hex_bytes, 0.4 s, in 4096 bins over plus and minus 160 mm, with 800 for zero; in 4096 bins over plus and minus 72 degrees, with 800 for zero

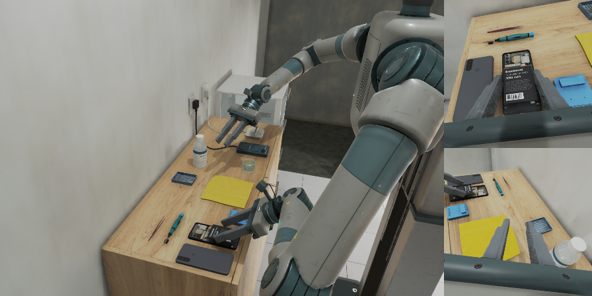R 22 559 1099, -58 57 -58, -71 0 70, 34. L 24 692 755, -76 60 23, 29 0 96, 62. Base. Camera 726, 2 47 88, 100 -3 0

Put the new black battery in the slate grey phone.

8017FD7FC800800800BC97C97FC83F80080080067A800800800
